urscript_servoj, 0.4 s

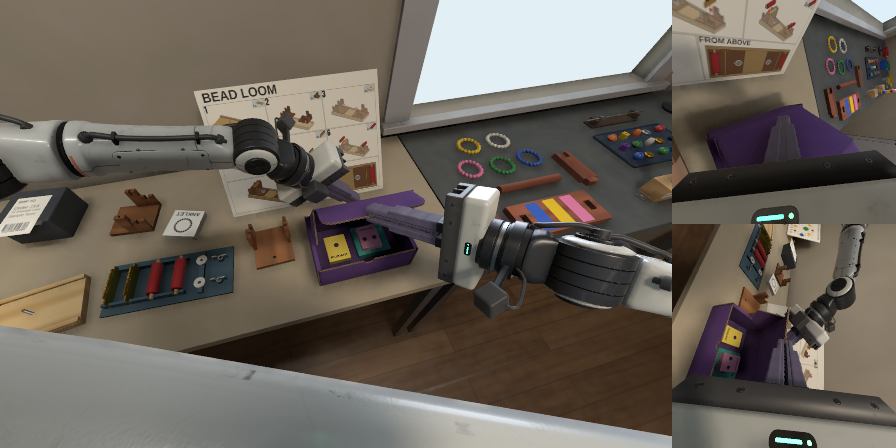R joints 72 62 -97 136 19 -18 -21, 410 -15 1019, 45 82 -36, 41 17 90, 2. L joints 80 41 -96 107 66 -40 94, 520 28 925, 38 -54 -75, 20 -75 63, 0. Torso joints 397. Base. Head 8 55. Camera 141 10 1356, 57 8 -81, 15 -99 0
servoj([1.2621, 1.0886, -1.6927, 2.3686, 0.3316, -0.3199, -0.3708]) # right
rq_move(251) # right
servoj([1.3928, 0.7222, -1.6802, 1.8741, 1.1532, -0.7031, 1.6346]) # left
rq_move(255) # left
set_torso([0.397])
set_base([0.000, 0.000, 0.0000])
set_head([0.1460, 0.9523])

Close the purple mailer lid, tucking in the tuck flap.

servoj([0.6296, 1.0736, -1.2481, 2.3088, -0.2405, -0.1807, -0.2727]) # right
rq_move(247) # right
servoj([1.3929, 0.7213, -1.6807, 1.8732, 1.1547, -0.7039, 1.6343]) # left
rq_move(248) # left
set_base([0.000, 0.000, -0.0001])
